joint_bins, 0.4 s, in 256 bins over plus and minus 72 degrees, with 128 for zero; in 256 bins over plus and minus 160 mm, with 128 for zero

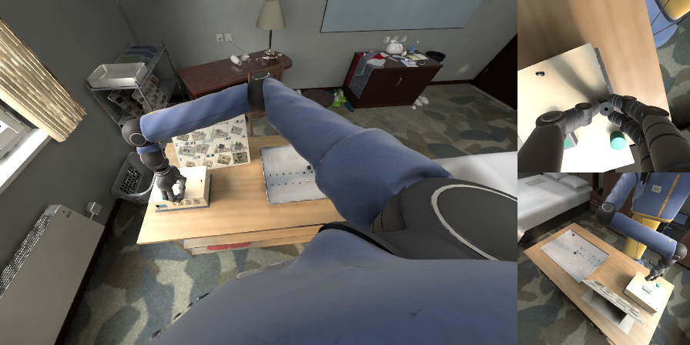R joints 80 10 -97 96 -82 -10 39, 665 127 921, 0 1 -100, -73 68 1, 11, tips 0 -16 176, 15 16 178, -15 18 178. Torso joints 838. Base. Head -26 53. Camera 125 -35 1645, 54 -26 -80, -43 -90 0

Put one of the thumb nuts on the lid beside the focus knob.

130 128 126 129 130 129 200 0 128 128 128 128 128 128 128 128 128 128 128 128 128 128 128
